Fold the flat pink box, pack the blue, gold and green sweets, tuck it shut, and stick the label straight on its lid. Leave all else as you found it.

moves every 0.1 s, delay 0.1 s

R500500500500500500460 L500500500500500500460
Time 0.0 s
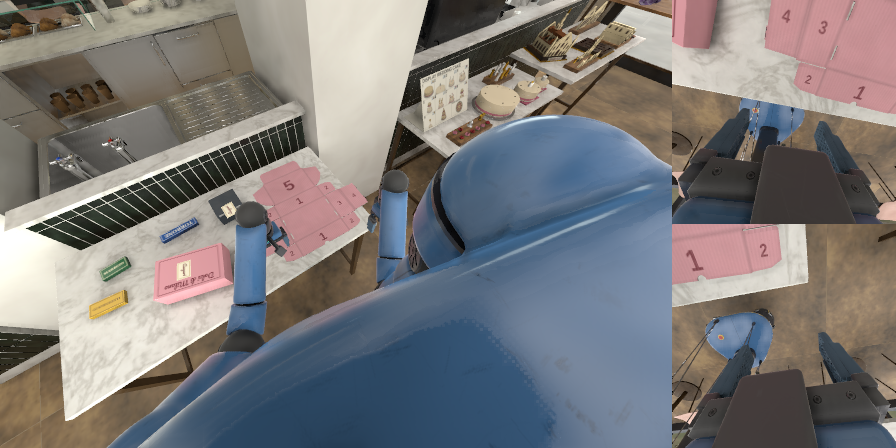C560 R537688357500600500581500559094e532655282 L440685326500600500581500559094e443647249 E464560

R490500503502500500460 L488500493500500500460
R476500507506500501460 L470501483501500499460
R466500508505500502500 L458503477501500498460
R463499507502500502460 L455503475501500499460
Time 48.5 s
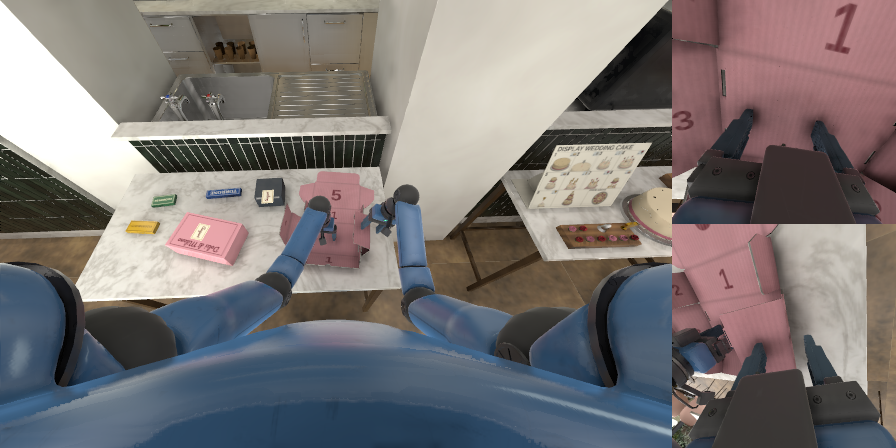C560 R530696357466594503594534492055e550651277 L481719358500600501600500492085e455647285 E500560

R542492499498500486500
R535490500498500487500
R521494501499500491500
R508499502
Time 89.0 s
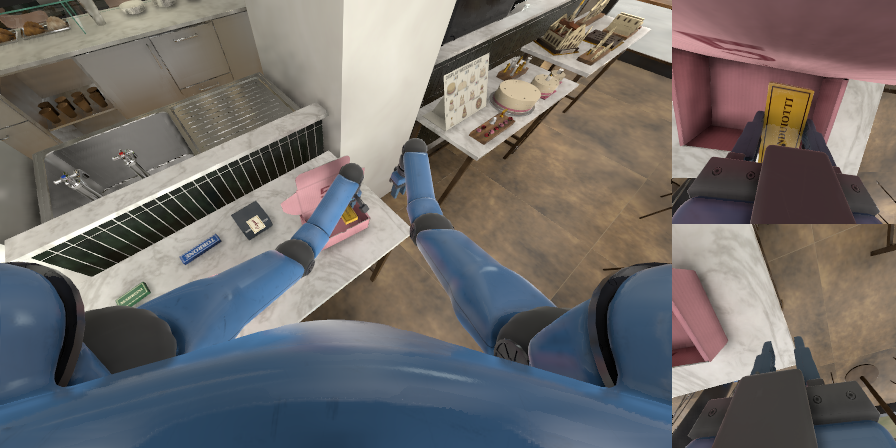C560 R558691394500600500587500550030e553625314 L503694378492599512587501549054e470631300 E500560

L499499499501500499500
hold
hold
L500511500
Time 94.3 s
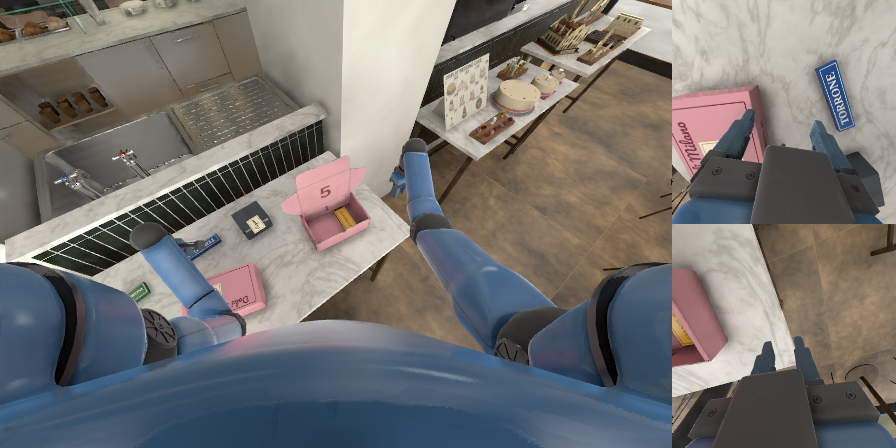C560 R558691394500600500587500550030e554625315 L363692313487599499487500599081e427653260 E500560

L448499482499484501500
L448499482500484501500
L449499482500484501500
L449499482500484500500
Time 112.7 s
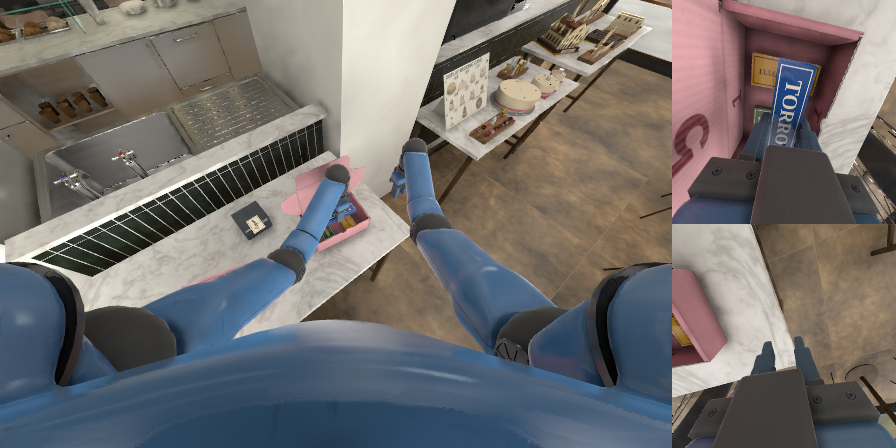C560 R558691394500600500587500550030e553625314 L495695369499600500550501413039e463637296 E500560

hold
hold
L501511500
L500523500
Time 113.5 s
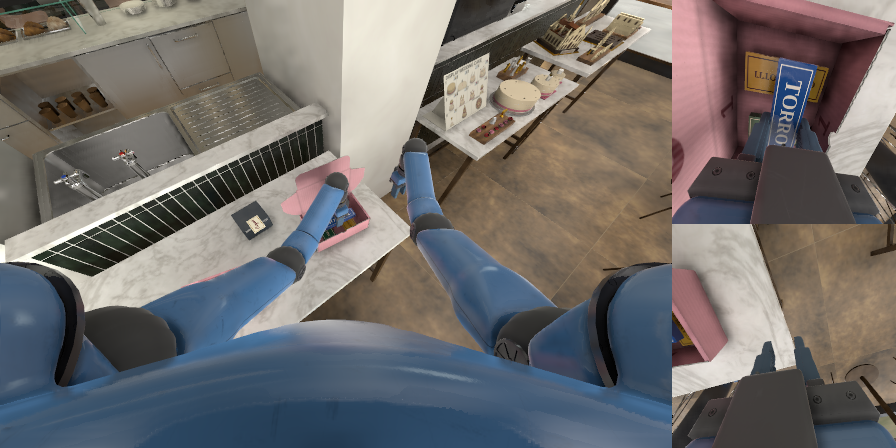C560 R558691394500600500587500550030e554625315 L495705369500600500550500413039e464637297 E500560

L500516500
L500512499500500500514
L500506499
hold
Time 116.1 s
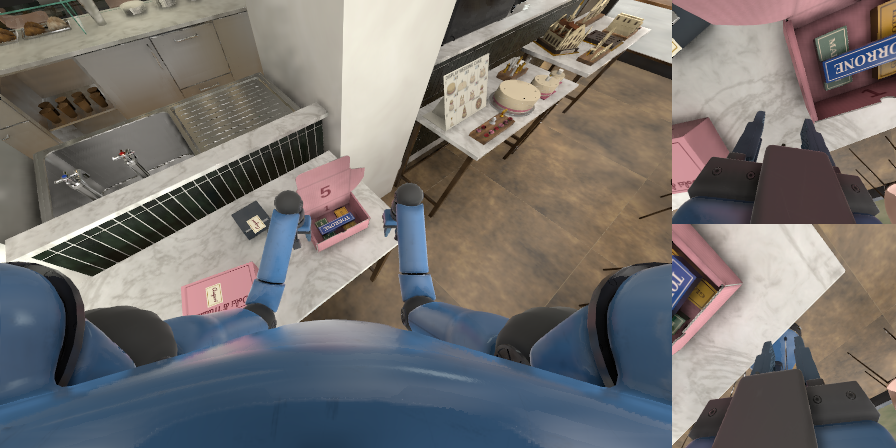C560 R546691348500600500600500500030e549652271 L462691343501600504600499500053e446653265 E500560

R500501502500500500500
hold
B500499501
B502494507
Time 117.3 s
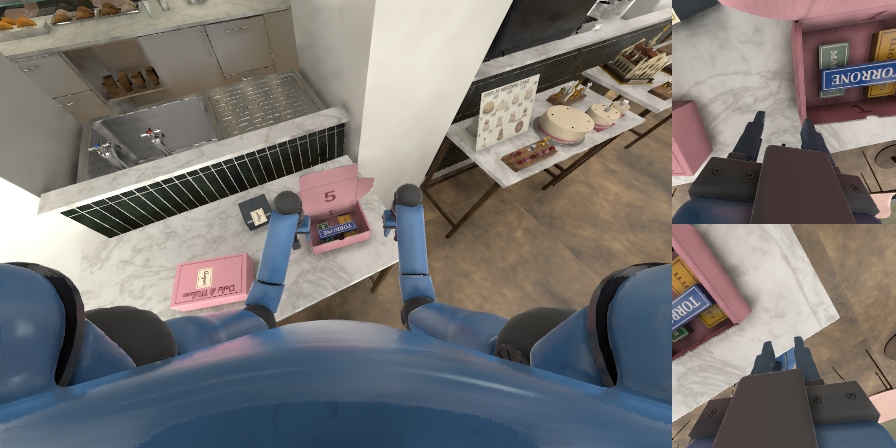C560 R546691347500600500600500500030e548652270 L461691342501600504600499500053e445653265 E500560

B520444562
B518449557
B515455549
B511463540
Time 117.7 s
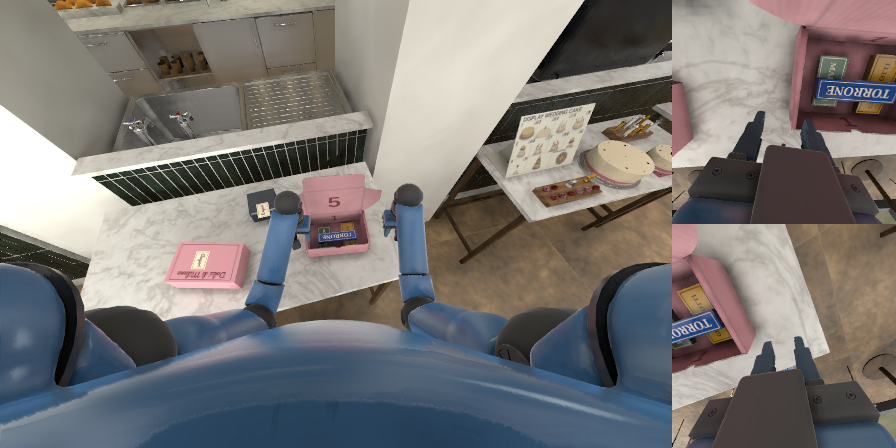C560 R546691347500600500600500500030e548652270 L461691342501600504600500500053e445653265 E500560

B508473529
B504485518
hold
hold
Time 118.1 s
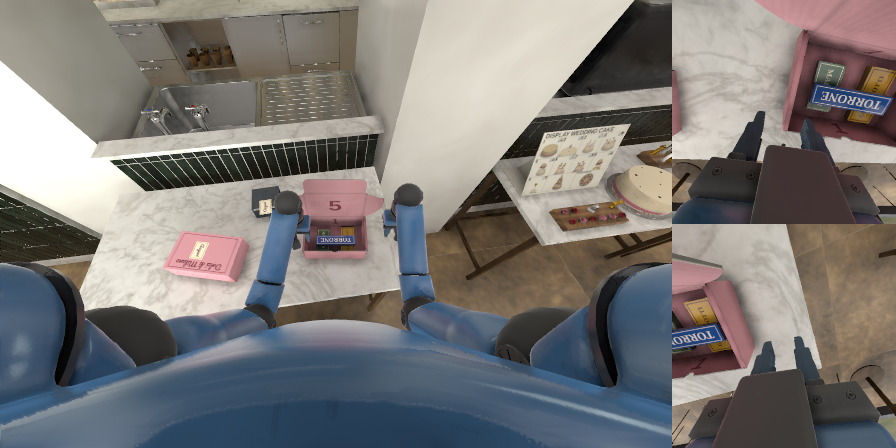C560 R546691347500600500600500500030e547652270 L461691342500600504600500500053e444653264 E500560

hold
hold
hold
hold
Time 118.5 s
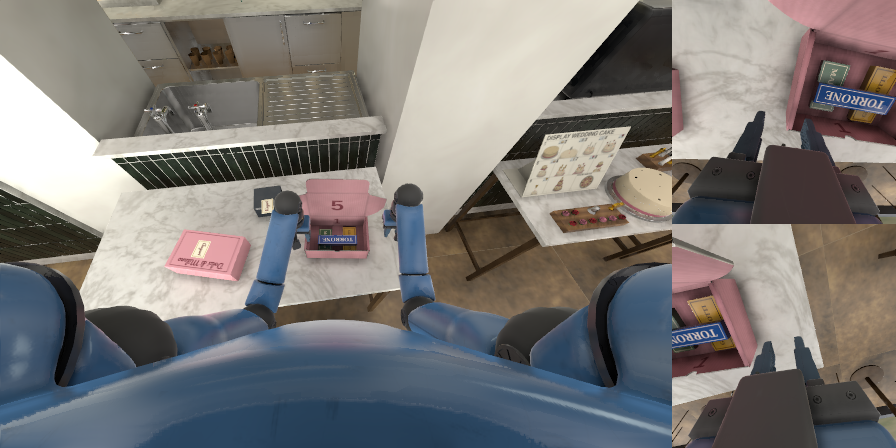C560 R547691347500600500600500500030e550652270 L462691342501600504600499500053e447653265 E500560

hold
hold
hold
hold
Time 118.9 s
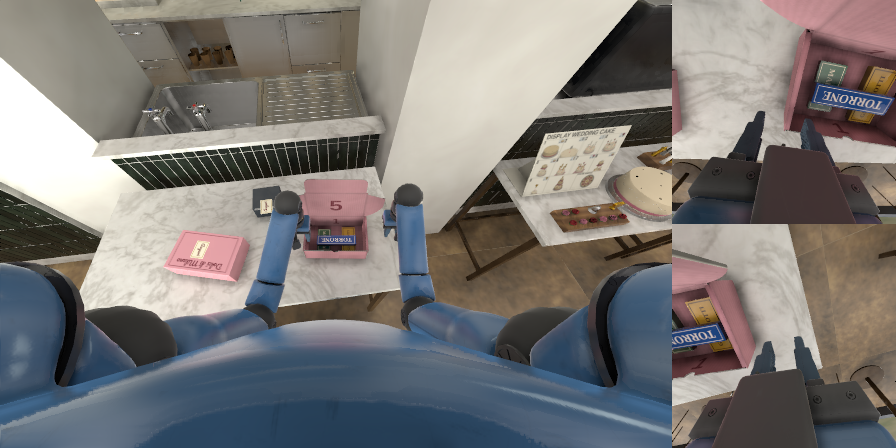C560 R546691347500600500600500500030e548652270 L461691342501600504600499500053e445653264 E500560

R500498507504490504500 L506488505505510505487
R501497514508479508500 L512477511509520510500
R501496515509476509500 L515472513511523511500
R500495515509476509500 L515473513511523511500
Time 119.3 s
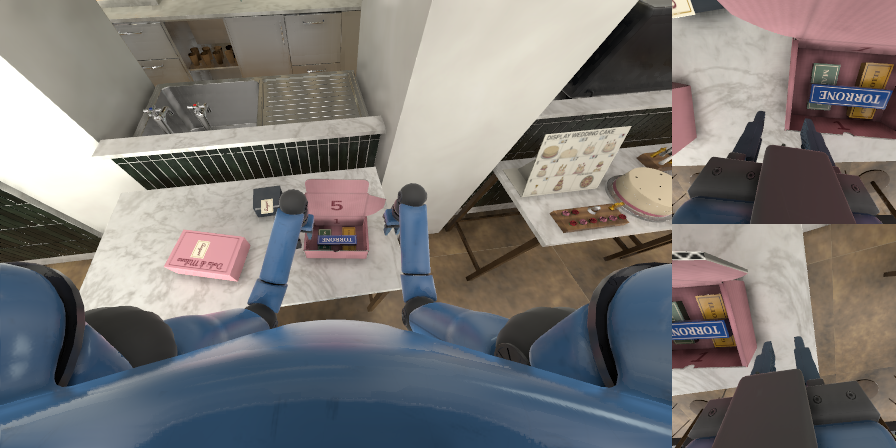C560 R546690350494600505599505516030e550652270 L464686345494599511599507485053e447653265 E500560

R499495515510476509500 L514473513511523512500
R499495514510476509500 L513473513510523512500
R499495514509476509500 L514472513510523511500
R499495514509476509500 L515472513511523511500
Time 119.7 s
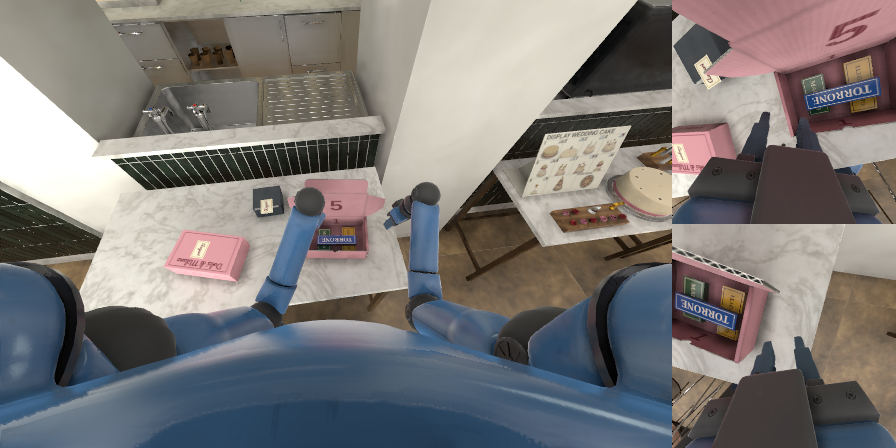C560 R546688357476596514584514552030e552652272 L470674351484594531584529454040e451653266 E500560

R499495513509477509500 L516472513511523511500
R500495513510477509500 L516472513511523511500
R500495513510476509500 L516472513511523511500
R499494513509476509500 L516472513511523511500
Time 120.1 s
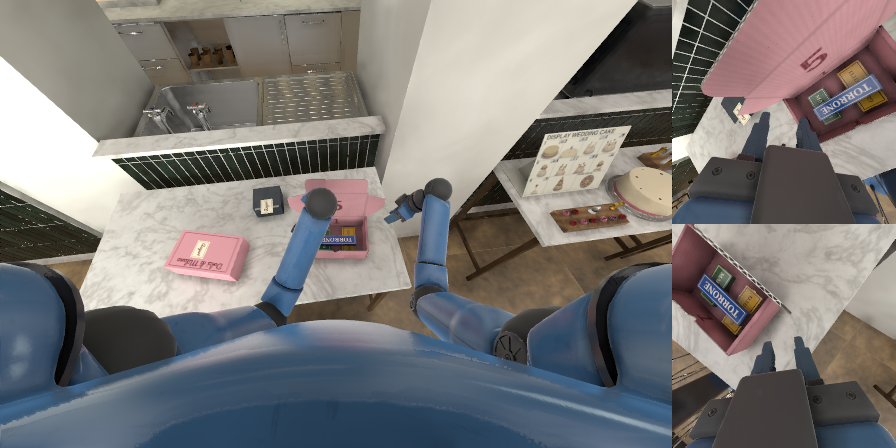C560 R545686363457589515557514581030e555650277 L477661356484584552557551435040e453652266 E500560

R499494512509476509500 L517472512511523511500
R500494511510476509500 L517472512511523511500
R500494511510476509500 L518472512511523511500
R500495511509478508500 L517474511510522511500
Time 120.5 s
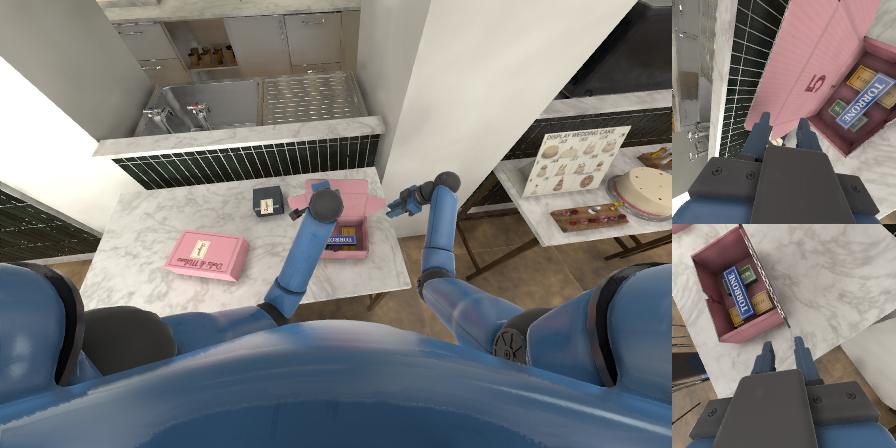C560 R545684368440580507522507597030e560645287 L485648362492572569522569431040e455652266 E500560

R501497506505487505500 L510484507506513507500
R500498501 L503495502502504502500
hold
R499500499500500500500
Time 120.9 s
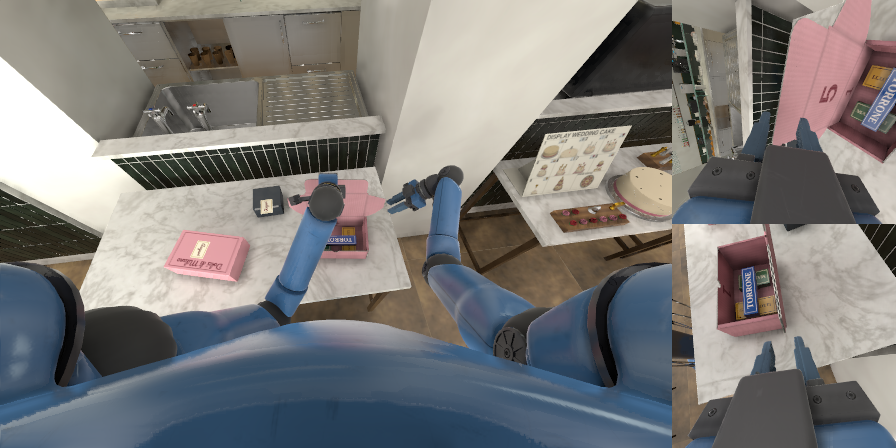C560 R545682371433574500500500600030e563641294 L489641365500564577500577436040e455652267 E500560

hold
hold
hold
hold
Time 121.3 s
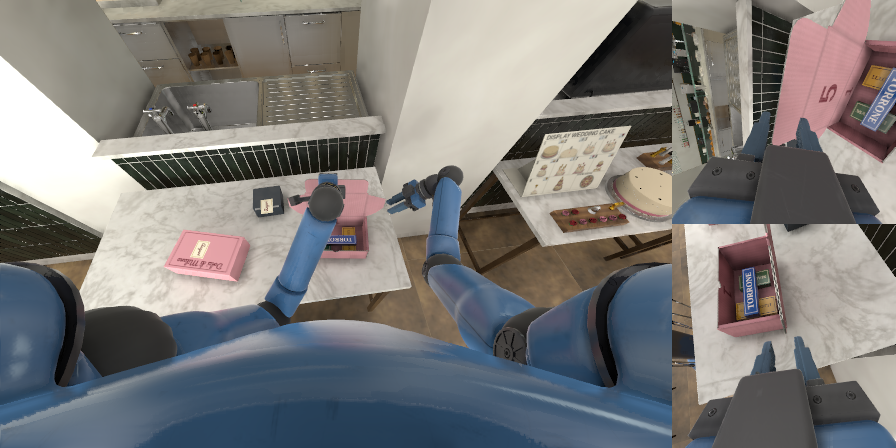C560 R545682371433574500500500600030e563641294 L489641365500564577500577436040e455652267 E500560

L501514515
R500499500 L502527526
L501522506502500500500
L501512480504500500500
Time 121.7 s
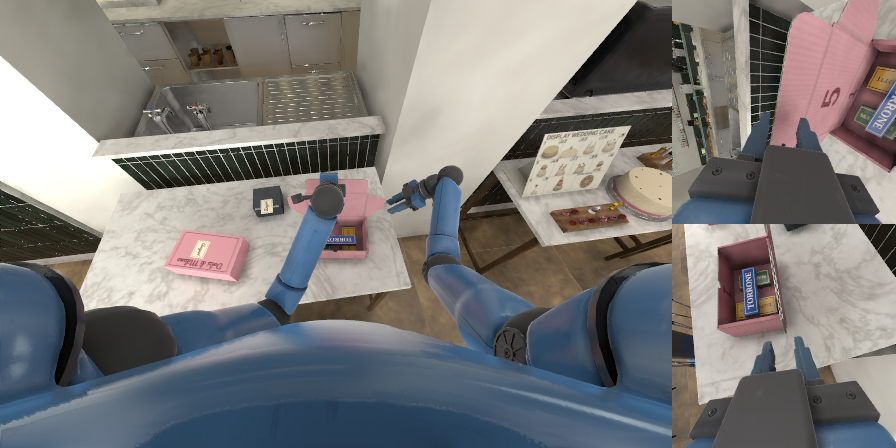C560 R545682372433574500500500600030e563641295 L490647371500564577500577436040e455652268 E500560

L500507467507500499500
L500507465509500500500
L499508468510500500500
L499509474512500500500
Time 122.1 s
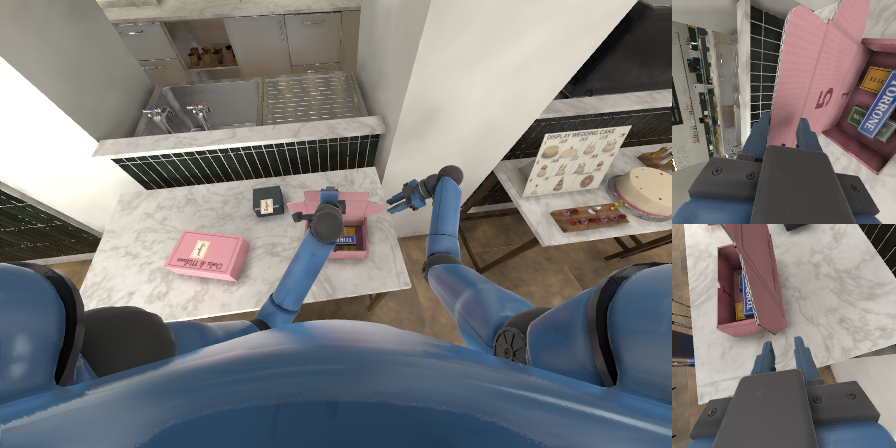C560 R545682372433574500500500600030e563641295 L490651360500556583500583444040e448655255 E500560

L499510481514500500500
L500510488515500500500
L500510496515500500500
L500510502515500500500
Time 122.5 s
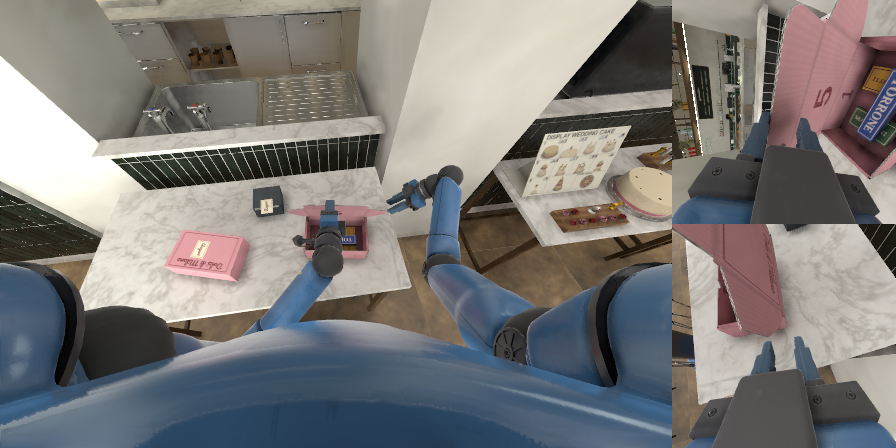C560 R545682372433574500500500600030e563641294 L490654351499537593500593463041e437655241 E500560

L500511508513500500500
L500512512509500500500
L500513513504500500500
L500517512
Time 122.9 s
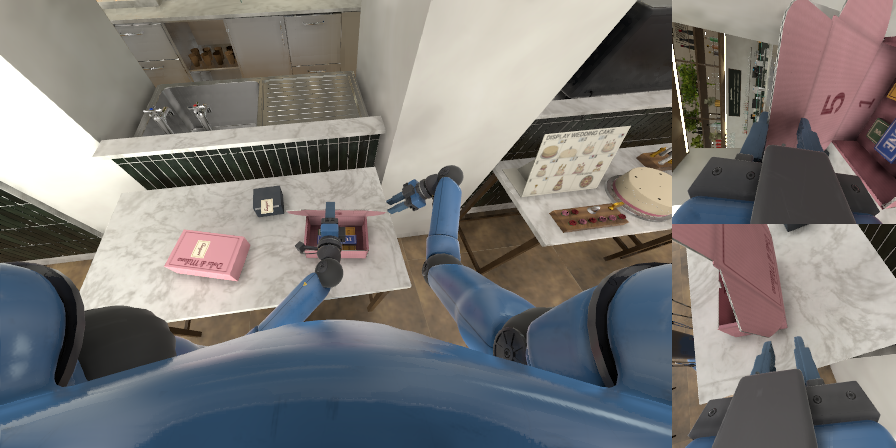C560 R545682372433574501500500600030e563641295 L490657354499517599500599483042e435655240 E500560

L500519510
L500518508
L500517507
L500516507
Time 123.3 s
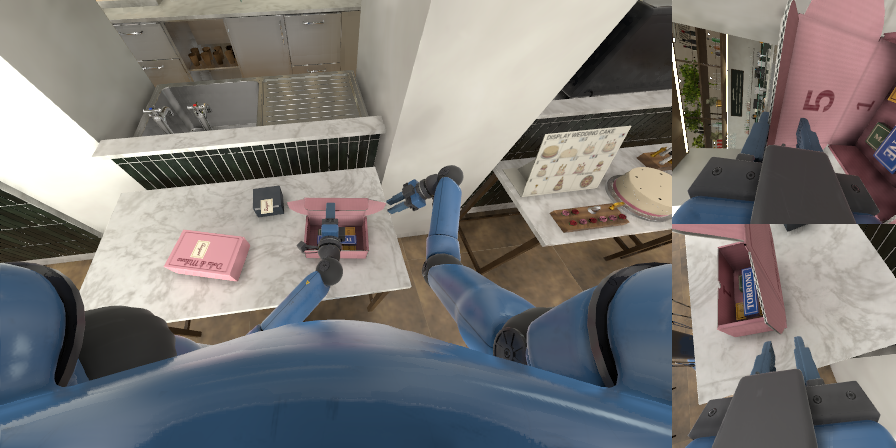C560 R545682371433574500501500600030e563641294 L490663357500516599500599484040e436655240 E500560

L500517508
L500520509
L500520510
L500519511
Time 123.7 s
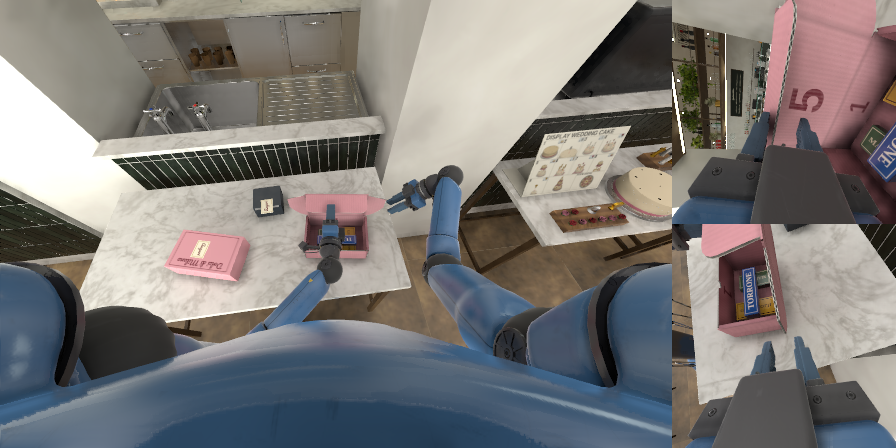C560 R545682372433574500500500600030e563641295 L490670360500516599500599484040e438655242 E500560

L500517510
L500513507
L500501497
L499489487
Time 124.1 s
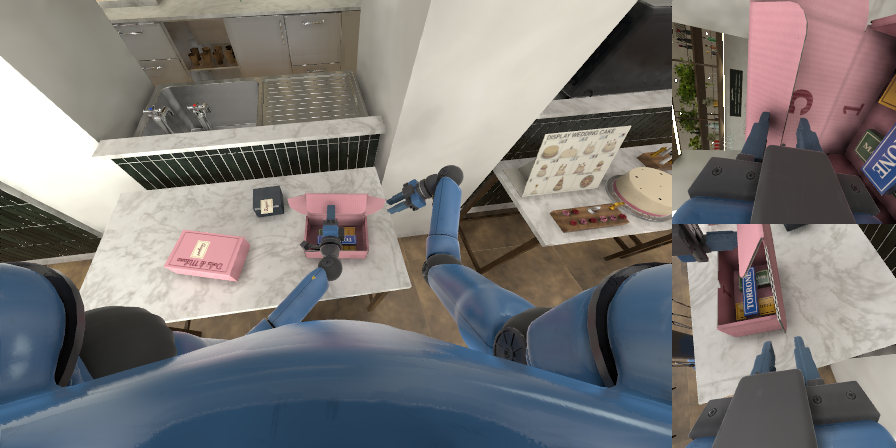C560 R545682372433574500500500600030e563641294 L490676364500516599500599484040e440655244 E500560

L499480483
L500476485
L500473492
L497474495
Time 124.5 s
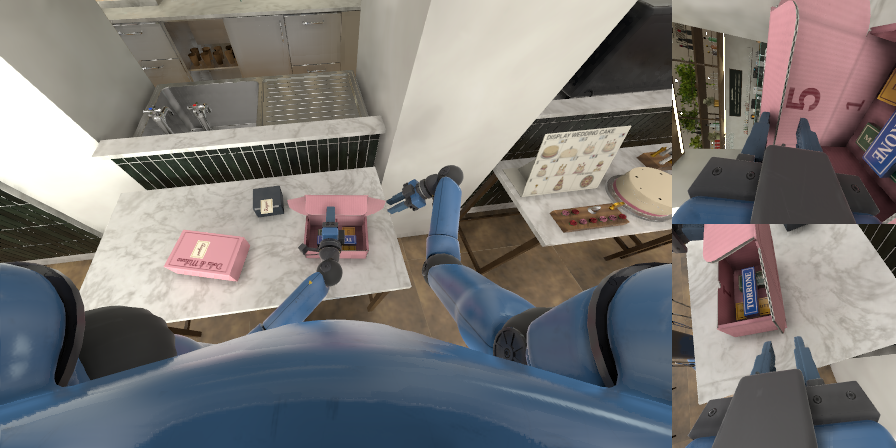C560 R545682372433574500500500600030e563641294 L490668357499517599500599483040e436655240 E500560

L483482487
L471492480
L478497484
L492498494
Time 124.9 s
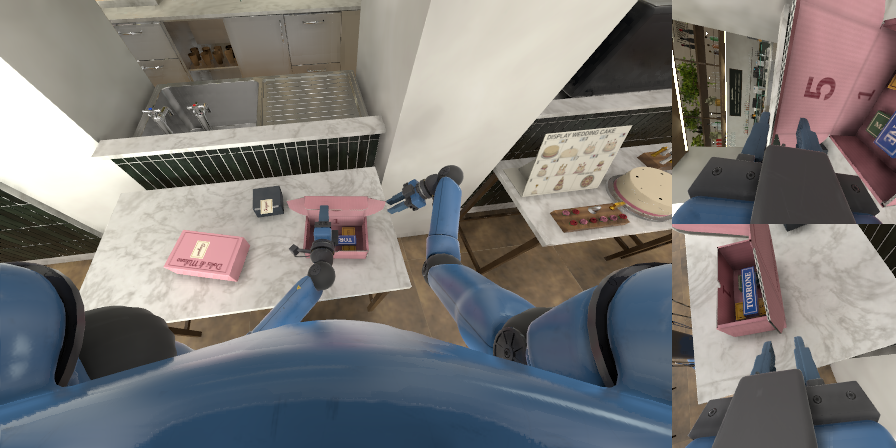C560 R545682371433574500500500600030e562641294 L483661351500518598500598482040e430654233 E500560

L499499500
hold
hold
hold
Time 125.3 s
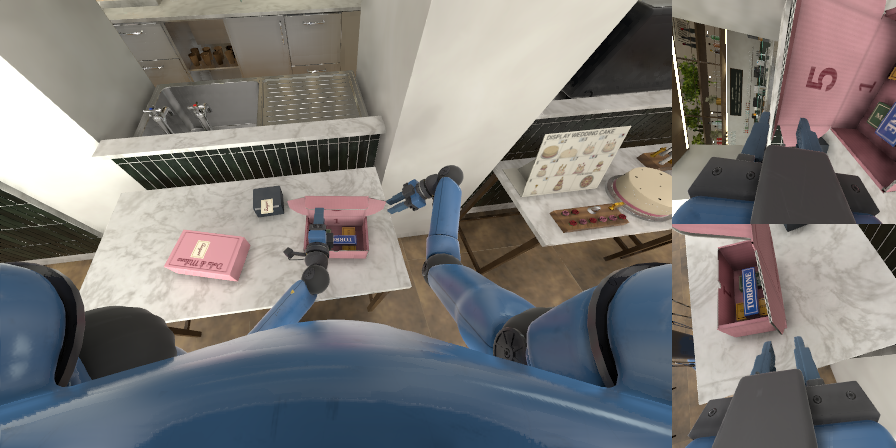C560 R545682372433574500500500600030e563641294 L481660350499517599500599483040e429653232 E500560

L490505498493503497490
R499499499501500500500 L480510497487506494500
R498500499 L477510496486506493500
R499500499501500500500 L478509496486506493500
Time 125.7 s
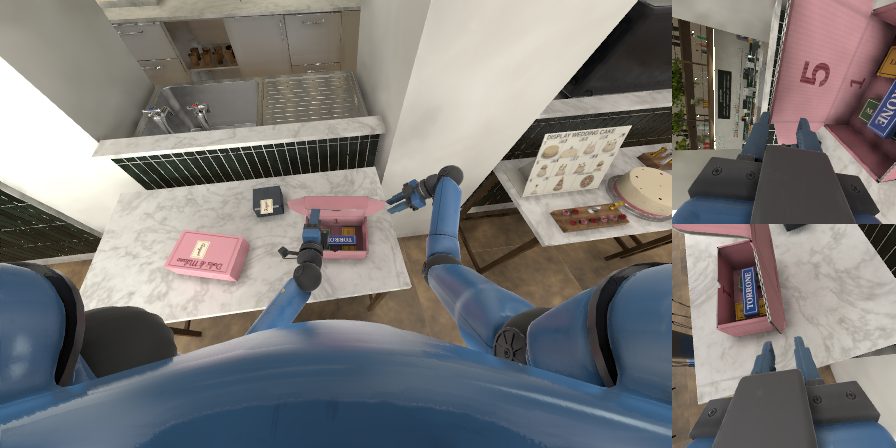C560 R545682371433574501500499600030e563641294 L477663350505527596503596473040e429653227 E500560

R499500500501500501500 L479509497485506493500
R500500500501500501500 L480509497485506493500
R500500500 L480510497485507493500
R499499500501500500500 L476512500483508491500
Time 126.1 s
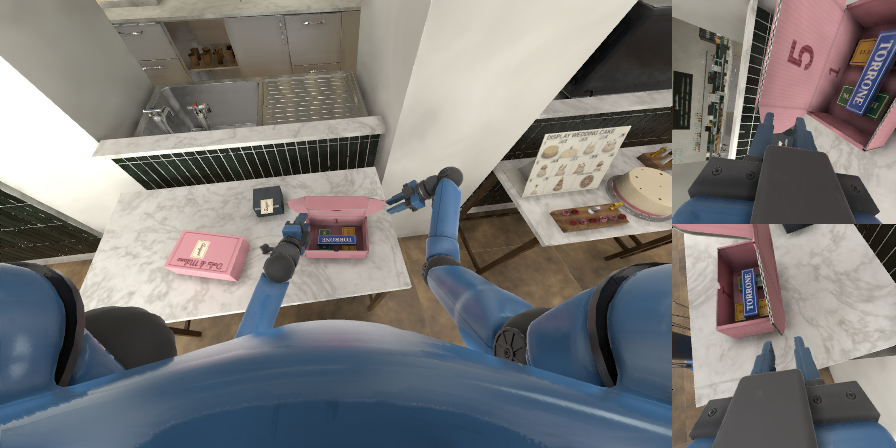C560 R545683371432574502501498600030e563642293 L467667348517546587510587452030e434652221 E500560

R498499500502500500500 L472512502480509490500
R498500500502500501500 L471512508477511489500
R498500500 L472513517475512488500
R498501500501500501500 L474512524474511487500
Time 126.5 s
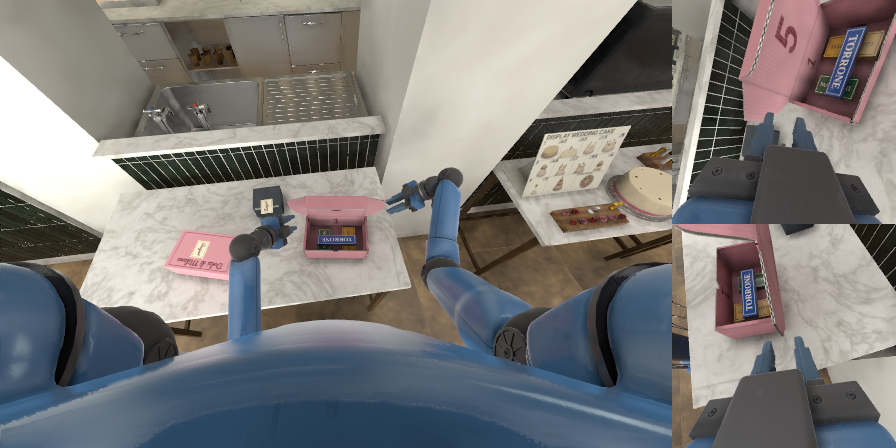C560 R544682371432573504501496600030e562642293 L455672350537565567514567427030e443655234 E500560

R498501500502500501500 L476510527474511488500
R499500499 L479508527475511489500
R499499499501501500500 L483507525477510490500
R499499499501501501500 L491507523480509491500
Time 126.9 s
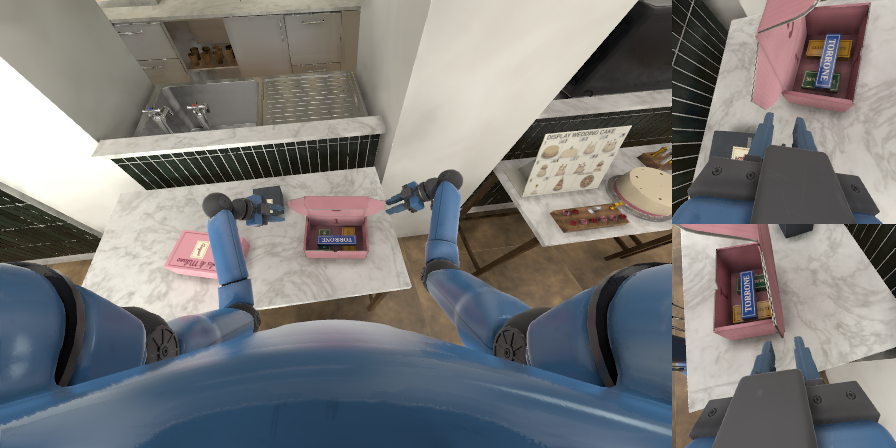C560 R544683371431572505501494600030e562643291 L444677360559575530509532406030e434652269 E500560

R499500499501500501500 L507511520485506493500
R499500499 L518514516491503497500
L514510508496501499500
hold
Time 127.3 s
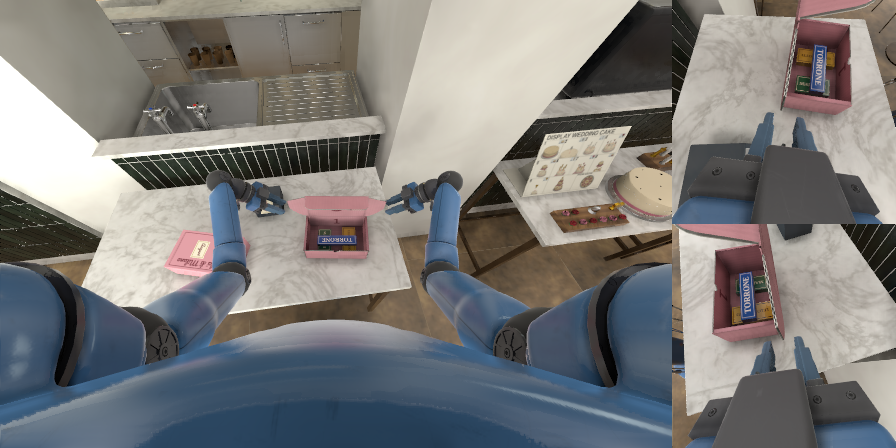C560 R543683371431572506501492600030e562643290 L446682370569572507501509400030e429643289 E500560

hold
hold
hold
R487503501500500500494 L513503501500500500494
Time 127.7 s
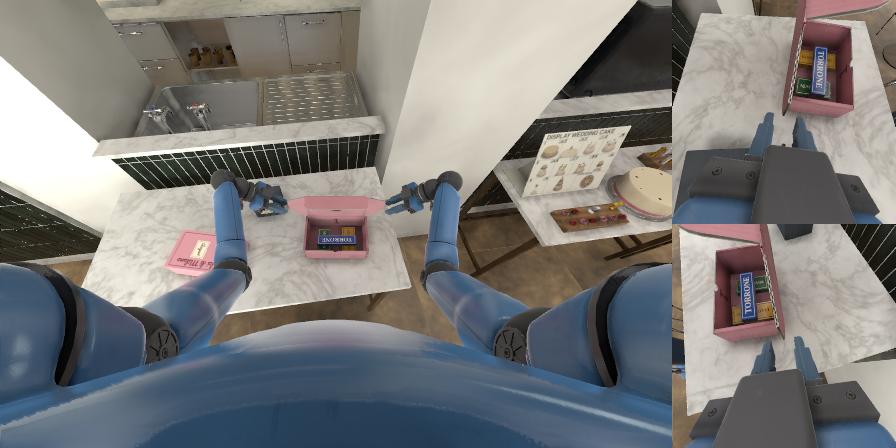C560 R543682371431572506501492600030e562644290 L447682371570572506501508400030e429643290 E500560

R474506501 L525506501
R473506500 L526506500
R479504499501501500494 L520504499500499500494
R488502497501510501500 L512503496501490499500
